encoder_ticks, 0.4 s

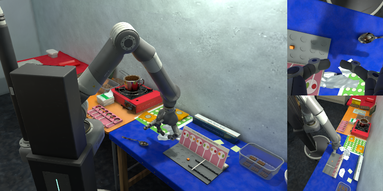R joints 74 32 18 118 -22 39 -120, 310 -392 86, 3 4 -100, 47 88 5, 22, tips 0 -24 158, 30 125 157, 0 22 161, -30 125 157. Torso joints 631. Base. Camera -798 -481 917, 87 17 -46, 18 -98 -1
2891,2416,2248,3386,1793,2488,681,22,0,-24,158,30,125,157,0,22,161,-30,125,157,631,0,0,2048

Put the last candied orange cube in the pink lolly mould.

2967,2496,2223,3278,1766,2524,581,22,0,-24,158,30,125,157,0,22,161,-30,124,157,631,0,0,2048
